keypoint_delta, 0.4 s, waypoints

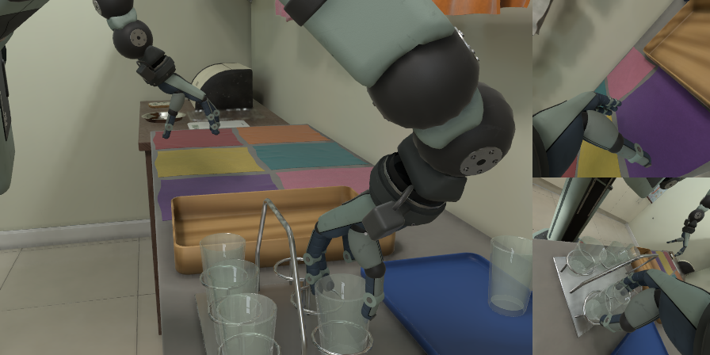R 76 252 434, 1 100 0, -62 1 78, 47, tips 13 9 105, 20 69 106, 5 69 105, -8 36 47. L -147 204 971, 0 100 0, -91 0 -40, 81, tips 13 10 103, 18 -89 104, 3 -89 105, -11 -90 102. Base. Camera 342, 0 29 96, 100 0 0

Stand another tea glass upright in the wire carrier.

R500511500490500512509500488t501515498i498492499m500492498r500500500 L500500500500500500500500500 B500500500
